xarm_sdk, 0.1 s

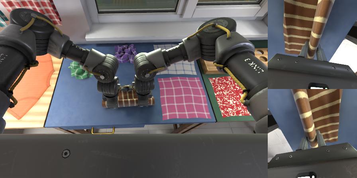R 390 -41 809, 1 0 -100, 100 7 1, 27. L 379 101 809, 0 0 -100, -100 -7 0, 26. Base. Head 0 62. Camera 115 0 1474, 47 0 -88, 0 -100 0
right.set_servo_cartesian([389.5, -40.7, 808.7, 179.5, -0.2, 94.0])
right.set_gripper_position(208)
left.set_servo_cartesian([379.3, 100.9, 808.8, -179.7, -0.1, -86.0])
left.set_gripper_position(204)
base.move(0.0, 0.0, 0.0)
head.move(-0.1, 61.9)

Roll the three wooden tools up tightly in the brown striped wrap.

right.set_servo_cartesian([386.7, -41.7, 806.6, 179.5, -0.2, 94.0])
right.set_gripper_position(182)
left.set_servo_cartesian([376.5, 100.9, 806.7, -179.9, -0.1, -86.0])
left.set_gripper_position(174)
head.move(-0.2, 62.0)
